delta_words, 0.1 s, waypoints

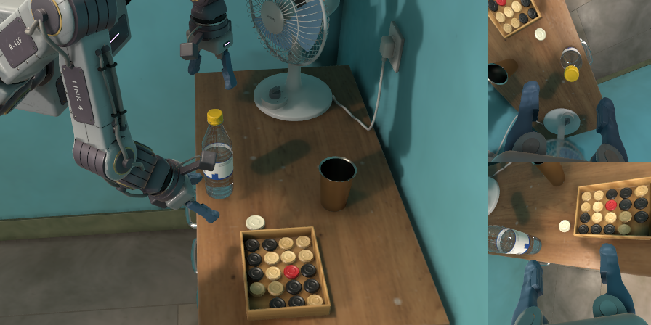R -84 714 703, 53 76 36, 38 17 -91, 72. L -68 582 892, 0 100 0, -81 0 59, 72. Base. Camera 896, -1 67 74, 100 2 0

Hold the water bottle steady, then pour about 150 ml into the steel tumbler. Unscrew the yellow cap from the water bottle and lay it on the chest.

R left 2 down 26 away 46 tipaway 3 ccw 8 tipright 9 L right 3 down 14 away 9 cw 22 B500500500
